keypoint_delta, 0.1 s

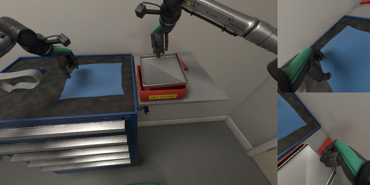R 88 233 470, 13 98 -12, -26 15 95, 0, tips 16 41 124, 19 55 125, 4 53 125, -13 48 121, -28 51 109. L -302 295 427, 0 100 2, -1 2 -100, 56, tips 15 -11 124, 21 -83 126, 4 -82 125, -12 -83 122, -27 -85 109. Base. Head -6 39. Camera 1307, 1 71 70, 100 -1 0

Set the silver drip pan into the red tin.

R495508497496501501495501501t500527487i500485493m500494496r501499499l500500500 L500500500501500495501499504t500500500i500500500m500500500r500500500 B500500500
